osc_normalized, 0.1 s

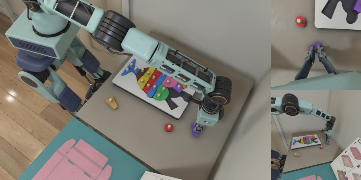R 694 -151 778, 0 0 -100, -5 100 0, 10. Base. Camera 563 -558 1634, -16 49 -86, 95 31 0

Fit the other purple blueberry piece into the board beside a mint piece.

[-0.004, 0.000, 0.042, 0.000, 0.000, 0.000, 1.00, 0.000, 0.000, 0.000]
